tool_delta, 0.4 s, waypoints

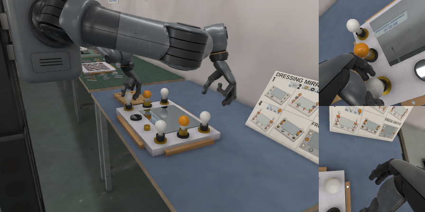R 212 292 861, -41 91 4, 87 40 -27, 68, tips 16 5 124, 27 89 125, 6 89 124, -13 40 66. L -151 401 1178, -36 91 -21, -70 -41 -58, 53, tips 17 -12 124, 27 -82 125, 6 -82 125, -13 -40 66. Base. Camera 507, 0 36 93, 100 -1 0

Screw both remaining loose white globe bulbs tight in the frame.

R500500500500500500499t500501500i500500500m500500500r500500500 L500500500500500500486t500493500i500508500m500508500r500500500 B500500500
